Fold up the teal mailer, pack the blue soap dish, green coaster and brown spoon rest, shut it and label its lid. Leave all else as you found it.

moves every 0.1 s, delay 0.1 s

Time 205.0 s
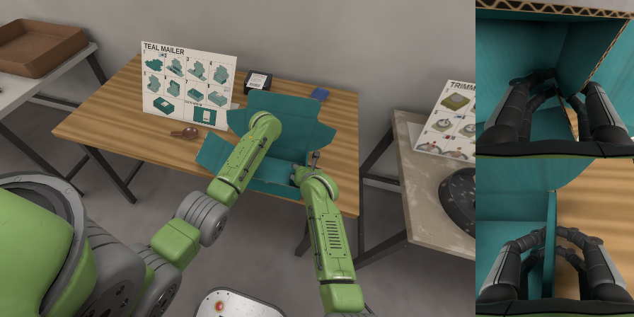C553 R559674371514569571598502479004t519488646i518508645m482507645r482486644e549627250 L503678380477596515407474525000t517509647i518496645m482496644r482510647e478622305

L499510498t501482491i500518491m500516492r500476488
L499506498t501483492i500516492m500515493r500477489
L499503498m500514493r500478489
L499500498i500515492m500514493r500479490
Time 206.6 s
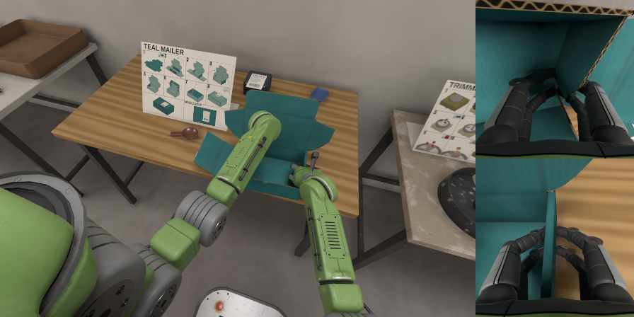C553 R558675372512568572598503481005t519487646i518508645m482508645r482485644e549627250 L503677380477596514407474525000t518509648i518495645m482496645r482511648e478622305

Ri500494498r500500499
Rm500494498
Ri500494498
Rt500506498i500492497m500492497r500502500 Lt500486493i500514493m500512494r500480490
R499514499503504497500t500507497i500490496m500490496r500504499 Lt500486494i500513494m500511495r500481491
R499508499502504497500m500489495 Lt500487494
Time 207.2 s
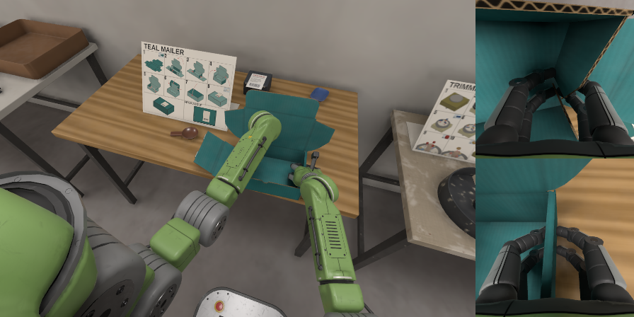C553 R558674372511568572598504481005t519488646i518508645m482508645r482486644e549627251 L503677380477596514407474525000t518509648i518495645m482496645r482511648e478622305

R498502499502503497500i500489496r500504499 Li500512494m500510495
R498498499501503498500t500508497 Lr500482491
R498497499 L501499499
L501498498i501512495r501482492
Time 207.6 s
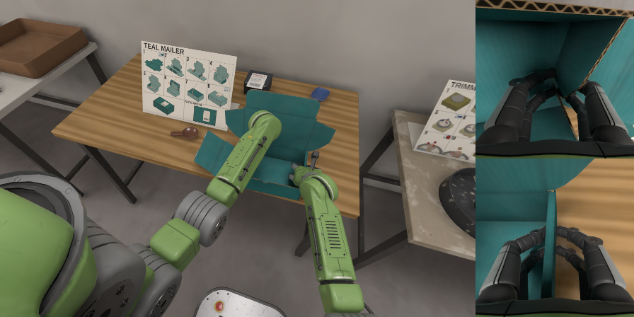C553 R558674370513570570598502479004t519487646i518508645m482508645r482486644e549627249 L503677379477596514407474526000t518509648i518495645m482496645r482510647e478622304

L501497498t500488495
L501496498r501483492
L502496498
hold
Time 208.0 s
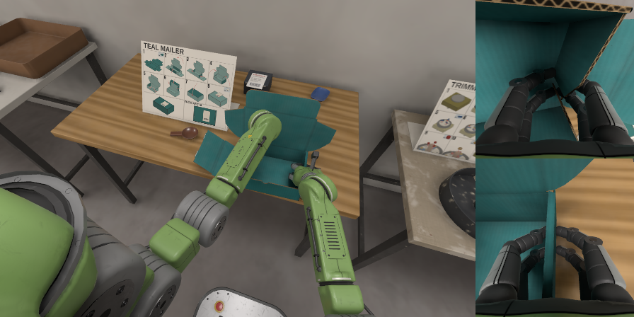C553 R558674370514569571598502479004t519487646i518508645m482507645r482486644e549627248 L503676379477596513407474526000t518509648i518495645m482496645r482510647e478621304

hold
hold
R498505500502501499500t500507497i500491496m500492496r500503498
R497511500503501499500t500506498i500492497m500493497r500502499
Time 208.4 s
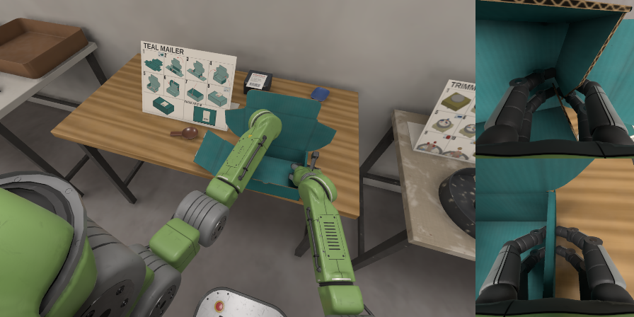C553 R558674370514568572598502479005t519487646i518508645m482507645r482486644e549627248 L503676379477596513407474525000t518509648i518495645m482496645r482510648e478621304

R497513499503501499500i500493497m500494498
R498516499t500505498r500501500
R498518499503502498500i500494497r500500501
R498519499
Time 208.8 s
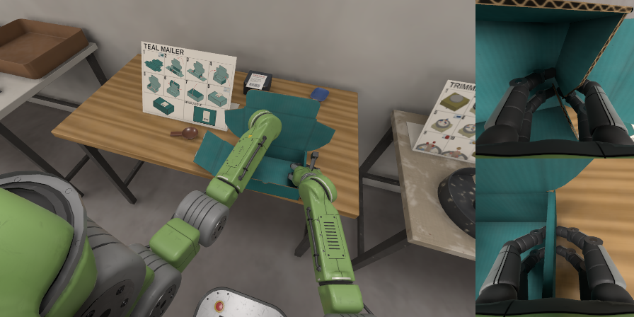C553 R558674372513568572598503480005t519487646i518508645m482508645r482485644e549627250 L503677379477596513407474525000t518509648i518495645m482496645r482511648e478621305

hold
Ri500494498
hold
Rr500500499
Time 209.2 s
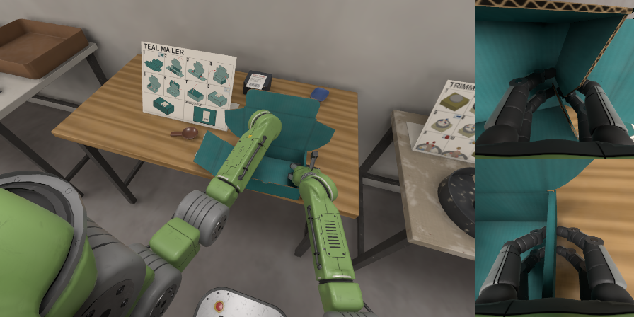C553 R557674372512569571598503480005t519488646i518509645m482508646r482485645e549627250 L503676379477596513407474525000t518509648i518495645m482496645r482511648e478621305

Rt500503499i500495498m500495498 Lt500486493i501513493m501511494r501481491
R499515498505503498500t500501500i500498500m500498500r500499500 L502500500t500485493i501514493m501513493r501480490
R499513498504503499500t500499500i500501500m500501500 L502501500i501514493m501513493r501480490
Rt500499500i500501500m500501500r500498501 L502502500i501514493r501479490
Rt500498500i500501500m500501500r500498501 L502502500i501514493r501480490
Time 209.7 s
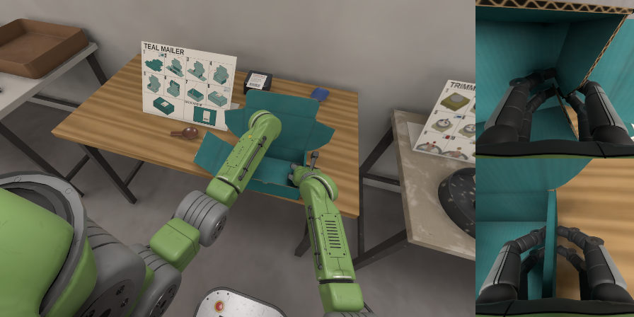C553 R557675371511570571598504480008t519487646i518511646m482510646r482485645e549627250 L503677379477596513407474525000t518509648i518495645m482496645r482511648e478622305

Rt500497500i500502500m500501500r500497501 Li501514493m501513494r501480490
Rt500494500i500507500m500507500r500494501
R500512499t500490500i500515500m500516500r500488501
Ri500513501r500490501
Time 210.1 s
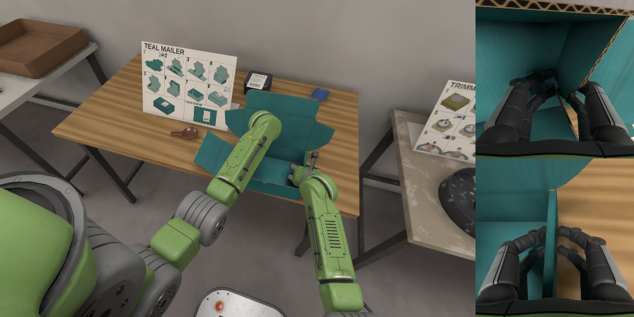C553 R557675371511569571598504480017t519482646i518515646m482515646r482480646e549627250 L503677379477596513407474525000t518509648i518495645m482496645r482511648e479622305

Rt500494500m500509500r500495500
R501513498r500500501
R501517498506502497500r500501500
R501521498508502497500
